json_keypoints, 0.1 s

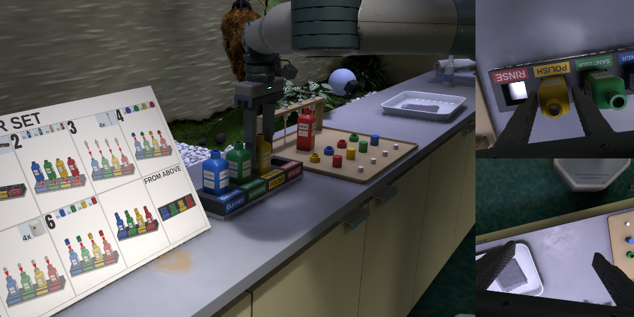R 481 -260 309, 0 0 -100, 14 99 0, 128. L 501 511 87, 0 0 -100, -24 97 0, 56. Base. Camera -354 1265 458, 74 -60 -32, -63 -78 1
{"right": {"points": [481.1, -260.2, 429.1, 470.5, -333.7, 309.3, 490.7, -187.1, 309.0]}, "left": {"points": [501.0, 511.8, 207.5, 491.6, 548.2, 87.4, 509.9, 474.7, 87.6]}, "base": [0.0, 0.0, 0.000]}

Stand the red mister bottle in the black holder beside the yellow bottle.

{"right": {"points": [480.8, -260.6, 429.2, 470.3, -334.0, 309.3, 490.4, -187.3, 309.1]}, "left": {"points": [501.5, 511.7, 230.6, 491.9, 548.1, 110.5, 510.2, 474.6, 110.6]}, "base": [-0.2, 0.1, 0.000]}
